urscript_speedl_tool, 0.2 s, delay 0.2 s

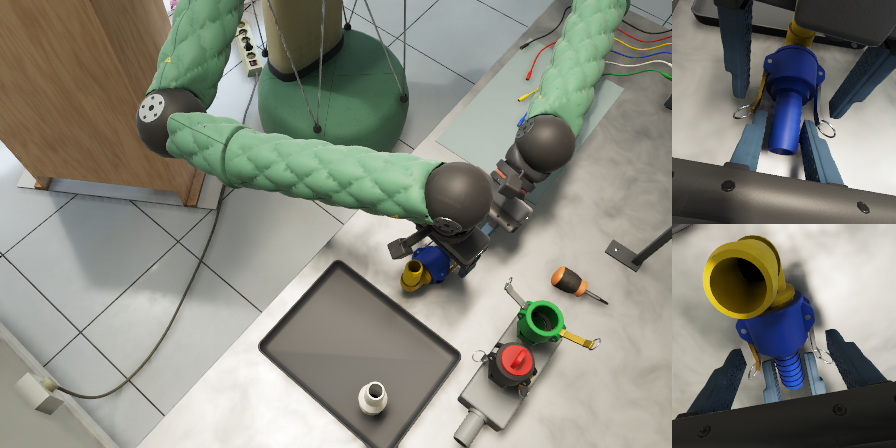R 178 807 373, 11 99 10, -67 0 75, 80. L 201 823 393, -59 62 -52, -67 -1 75, 33. Camera 844, 0 89 46, 100 0 0

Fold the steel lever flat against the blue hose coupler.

speedl(in_tool([0.013, 0.002, -0.179, 0.00, 0.00, 0.00]), a=5) # right
rq_move(70) # right
speedl(in_tool([0.003, 0.002, -0.153, 0.00, 0.00, 0.00]), a=5) # left
rq_move(164) # left
